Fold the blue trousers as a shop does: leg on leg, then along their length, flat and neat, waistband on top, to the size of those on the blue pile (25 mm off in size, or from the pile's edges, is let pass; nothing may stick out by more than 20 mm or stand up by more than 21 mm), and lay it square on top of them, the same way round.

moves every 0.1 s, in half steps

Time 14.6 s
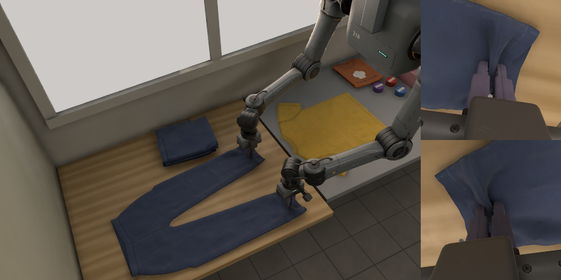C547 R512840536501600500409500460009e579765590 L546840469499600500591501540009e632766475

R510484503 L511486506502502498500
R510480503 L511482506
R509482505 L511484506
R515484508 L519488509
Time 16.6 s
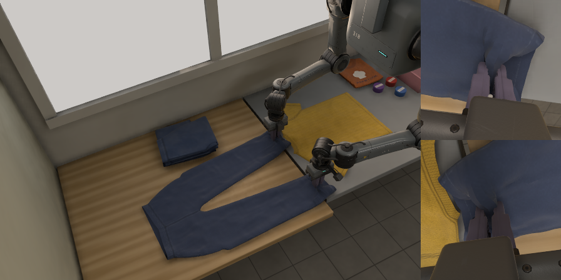C547 R543833552500600500409500460009e613769604 L577834486500600501592500540009e664769486

R524508513 L524510513
R523512511 L523514511
R521516511 L521514509
R519516511 L517514508
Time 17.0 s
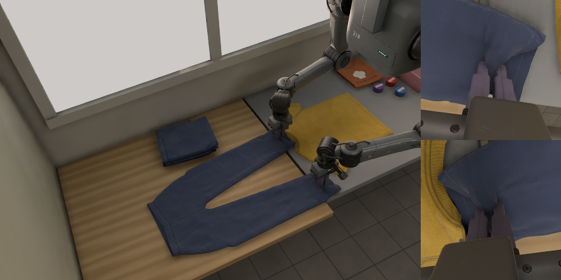C547 R548836555500600500409500460009e615768609 L582837488500600501592500540009e668768484

R515514508 L513514508
R511512506 L511512508
R508508503 L507508505
hold
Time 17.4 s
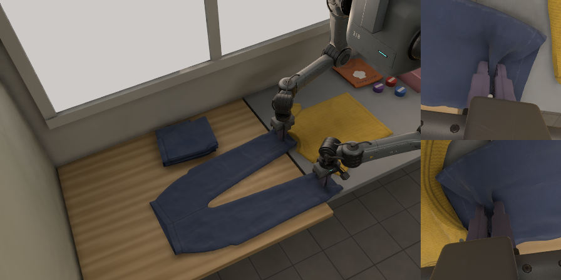C547 R550838556500600500409500460009e616768612 L584839490500600501592500540009e670768482

hold
hold
R498496500 L502500500498498500510
R498492500 L504500501498498500514
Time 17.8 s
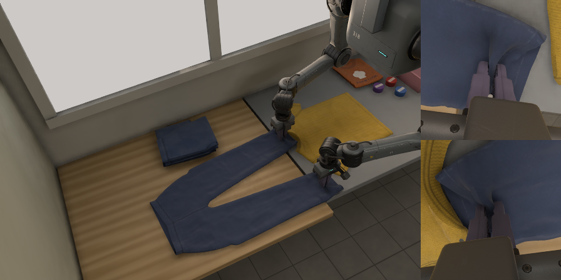C547 R550838556500600500409500460009e616768612 L584839490500600500591500540009e670768481

R498490498 L506500501
R498488500 L508500503500500500519
R496486499 L508500503
R496484499 L508500503500500500509
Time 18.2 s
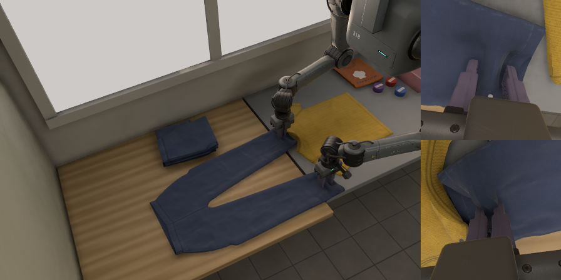C547 R550835556500600500409500460009e617768609 L586839490500600500591500541040e672768481

R496484497 L508500503
R496482497 L507500505500500500503
R494480497 L506500503
R494482497 L506500503
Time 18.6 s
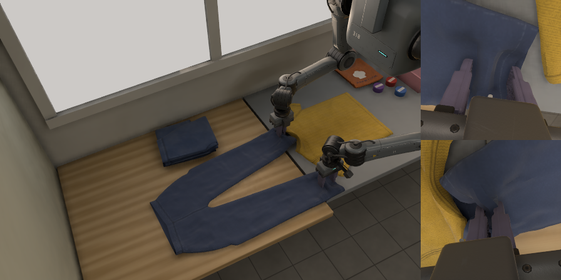C547 R549831556500600500409500460009e619768606 L587839491500600500591500541045e673767480

R494482499 L504498503
R494482497 L502494502
R494482497 L502486500
R494482497 L500478500
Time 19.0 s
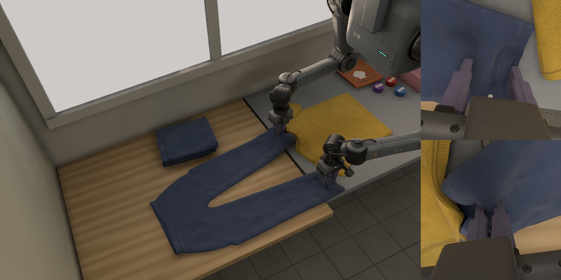C547 R547827555500600500409500460009e620768602 L588837491500600500591500541045e674767481

R496482497 L500466500
R494484499 L500454500
R494486499 L500448502
R496488497 L500446500
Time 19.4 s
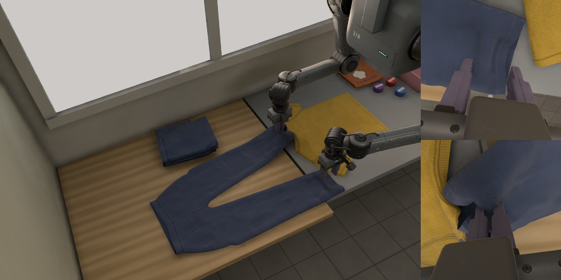C547 R546823555500600500409500460009e621768598 L588826491500600500591500541045e675767489

R496490497 L500454498
R496492499 L500466500
R498494500 L500482500
L500494500
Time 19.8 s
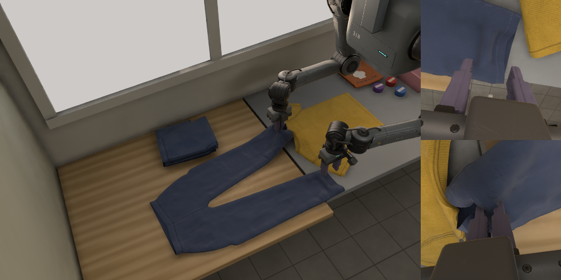C547 R546822554500600500409500460009e621768597 L588820491500600500591500541045e675766495

hold
hold
R502510500
R506520503
R508526503
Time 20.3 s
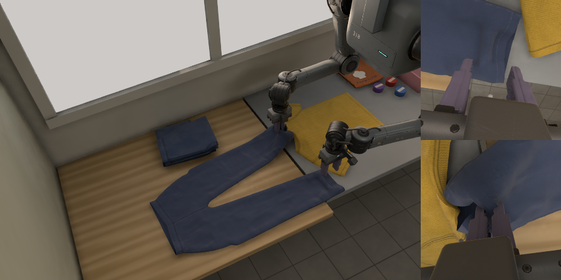C547 R546824555500600500409500460009e621768599 L588820491500600500591500541045e675766495

R508532503500500502500
R508536503
R507536505
R508536503
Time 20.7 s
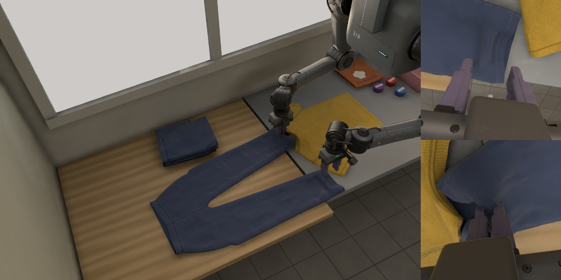C547 R548832555499600500409500460009e618768607 L588820491500600500591500541045e675766495

R508534503
R506528503
R504522501500500500510
R502512500500500500505
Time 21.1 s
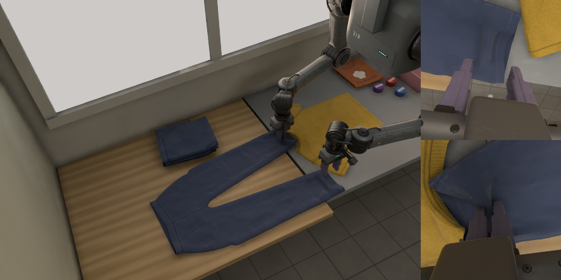C547 R549838556500600500409500460009e615768612 L588820491500600500591500541045e675766495

R502504500500500500514
R504500503
R504500503500500500524
R504500503
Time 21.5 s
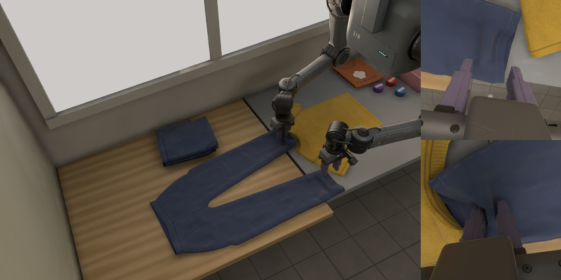C547 R550839556500600500409500460014e615768613 L588820491500600500591500541045e675766495

R504500501500500500528
R504500501
R504500503500500500504
R506500503
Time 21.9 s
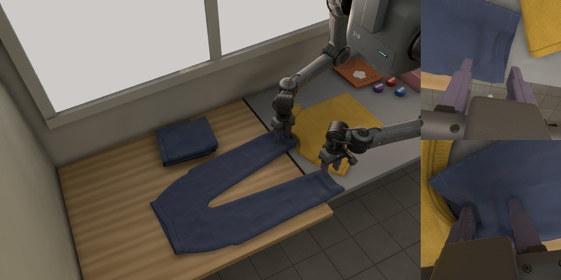C547 R551839557499600500409500460045e615768614 L588820491500600500591500541045e675766495

hold
R504498501
R502494500
R502486500
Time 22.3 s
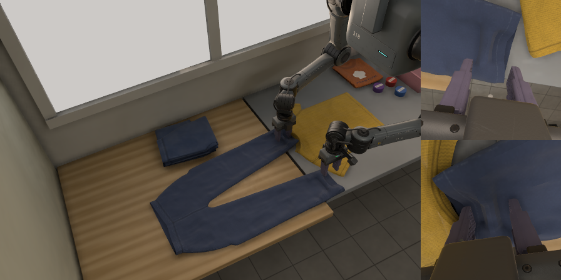C547 R552838557499600500409500460045e616767614 L588820491500600500591500541045e675766495

R500478500
R500466500
R500454500
R500448500 L500500500
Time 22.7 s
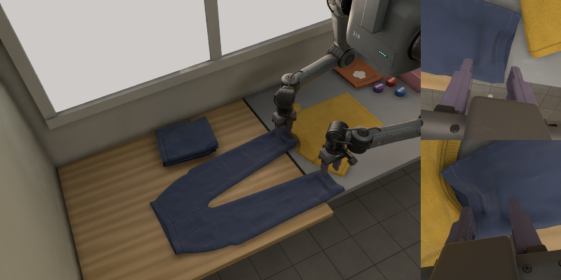C547 R552831557499600500408499460045e621767608 L588820491500600500591500541045e675766495

R500446500
R500454500
R500466500
R500482500
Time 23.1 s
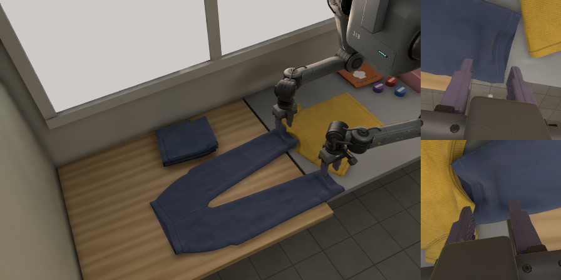C547 R552820557499600500409499460045e627767600 L588820491500600500591500541045e675766495

R500494500
hold
R500500500
L498500498500498500505
L492496487500492500500
